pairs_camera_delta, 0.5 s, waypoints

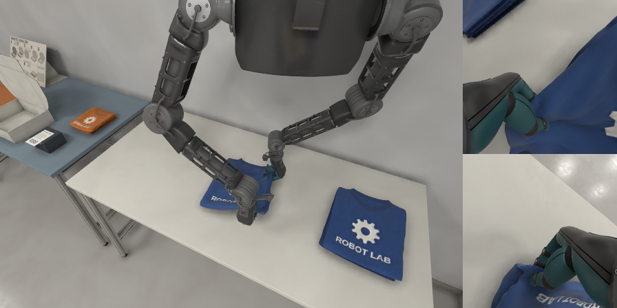R 92 232 1027, 33 6 94, -30 95 4, 4, tips 14 30 126, 22 49 125, 5 49 126, -13 49 122. L 172 114 1217, -46 47 75, -77 -63 -8, 4, tips 15 -31 125, 21 -51 126, 2 -49 126, -13 -48 122. Base. Camera 1745, 0 -73 -69

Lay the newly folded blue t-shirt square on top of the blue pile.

R: position x=+6 y=-2 z=-4 rotation rx=+0.1 ry=+0.0 rz=+0.0 grip=-4 thumb thumb_x=+6 thumb_y=+45 thumb_z=-22 index index_x=-3 index_y=-22 index_z=-11 middle middle_x=+1 middle_y=-13 middle_z=-7 ring ring_x=+0 ring_y=-1 ring_z=-1 | L: position x=+10 y=-11 z=-17 rotation rx=+3.0 ry=-4.2 rz=+4.5 grip=-4 thumb thumb_x=+5 thumb_y=-43 thumb_z=-21 index index_x=-3 index_y=+25 index_z=-13 middle middle_x=+3 middle_y=+12 middle_z=-8 ring ring_x=+0 ring_y=+0 ring_z=-1 | base forward=+0 left=+0 turn_left=+0.0
